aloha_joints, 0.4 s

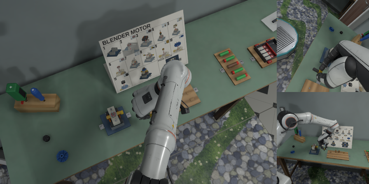R joints 26 40 75 -129 -99 79, 606 -206 944, 3 -18 -98, -16 97 -18, 0, tips 22 52 176, 23 81 178, 9 64 89, -14 60 80, -31 60 72. Torso joints 527. Base. Camera 302 -98 1928, 39 -7 -92, -17 -99 0
[0.456, 0.698, 1.304, -2.244, -1.721, 1.371, 0.00, 0.022, 0.052, 0.176, 0.023, 0.081, 0.178, 0.009, 0.064, 0.089, -0.014, 0.060, 0.080, -0.031, 0.060, 0.072, 0.527, 0.000, 0.000, 0.000]

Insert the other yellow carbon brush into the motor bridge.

[0.361, 0.692, 1.316, -2.254, -1.838, 1.259, 0.00, 0.023, 0.063, 0.172, 0.024, 0.070, 0.174, 0.009, 0.064, 0.089, -0.014, 0.060, 0.080, -0.030, 0.059, 0.073, 0.527, 0.000, 0.000, 0.000]
